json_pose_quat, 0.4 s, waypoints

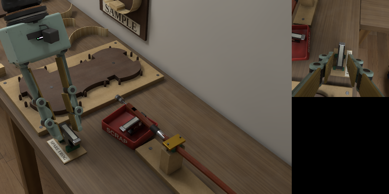R 815 -152 51, -1 -50 -87, -100 1 0, 36. Camera 548 -731 657, 50 58 -64, 78 -62 5
{"arm": {"position": [0.815, -0.152, 0.051], "rotation": [0.185, 0.681, -0.685, 0.182], "gripper": 0.036}}

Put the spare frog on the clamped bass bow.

{"arm": {"position": [0.815, -0.159, 0.039], "rotation": [0.182, 0.682, -0.684, 0.183]}}
